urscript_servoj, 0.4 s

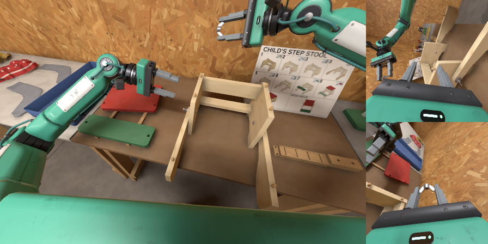R joints 102 52 -84 108 -71 29 111, 643 -84 392, 47 83 -29, 53 0 85, 39. L joints 54 45 -43 113 -57 58 -132, 514 67 255, -10 -96 -24, -4 25 -97, 55. Torso joints 602. Base. Camera 136 12 537, 63 4 -78, 6 -100 0
servoj([1.7869, 0.9141, -1.4643, 1.8785, -1.2427, 0.5126, 1.9311]) # right
rq_move(165) # right
servoj([0.9449, 0.7802, -0.7558, 1.9762, -0.9952, 1.0065, -2.2976]) # left
rq_move(127) # left
set_torso([0.602])
set_base([0.000, 0.000, 0.0000])

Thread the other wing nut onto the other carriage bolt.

servoj([1.7857, 0.9130, -1.4638, 1.8775, -1.2408, 0.5109, 1.9337]) # right
rq_move(187) # right
servoj([0.9434, 0.7812, -0.7543, 1.9757, -0.9928, 1.0076, -2.3006]) # left
set_base([-0.060, -0.080, -0.0963])
